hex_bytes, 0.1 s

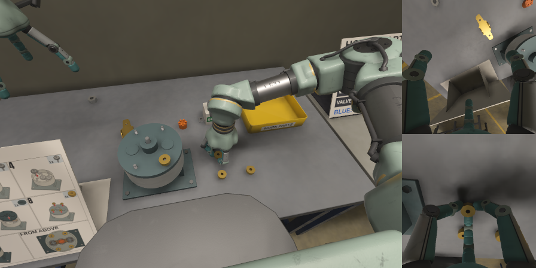R 61 559 345, 0 100 0, 97 0 -25, 21, tips 0 -21 146, 16 8 145, -15 7 146. L -379 267 391, 0 100 0, 98 0 18, 142, tips 0 82 147, 71 -41 147, -71 -41 147. Camera 575, 0 79 61, 100 0 0

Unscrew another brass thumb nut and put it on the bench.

800800800800800800D878007EF7F481A80E8017E580E802800800800800800800000800800800800800800800800800
